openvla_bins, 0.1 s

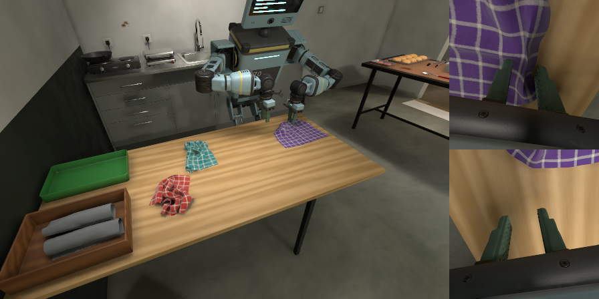R 228 -175 1204, 9 80 60, 36 53 -77, 35. L 416 -182 1338, -1 82 58, -36 -54 76, 30. Base. Camera 681, -4 -81 -59

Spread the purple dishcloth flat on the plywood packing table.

128 128 128 128 128 128 81 128 127 128 128 128 128 70 128 128 128
